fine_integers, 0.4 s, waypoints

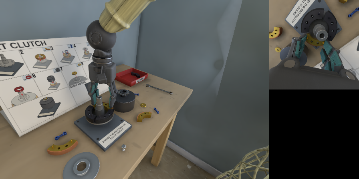R 821 -338 85, 0 0 -100, 95 -30 0, 57. Camera 804 76 375, -20 -84 -50, -98 18 10
82140,-33785,8489,25333,18568,-79,5661

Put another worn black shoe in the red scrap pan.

82126,-33762,8831,25327,18563,-66,6341
